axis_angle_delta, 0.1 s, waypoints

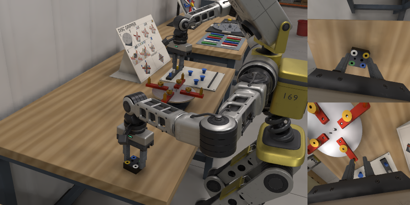R 427 -213 131, 0 1 -100, 94 -34 0, 25. L 357 403 26, 0 0 -100, 98 -21 0, 52. Base. Camera 12 1158 662, 32 -83 -45, -92 -38 5

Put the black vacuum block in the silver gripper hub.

right position: 3.7 -7.0 -2.0; rotation: -0.37 -0.14 -0.92 1.2
left position: 0.0 0.0 0.0; rotation: 0.61 -0.76 0.23 0.5; gripper: 4.2
base: 0.0 0.0 0.0
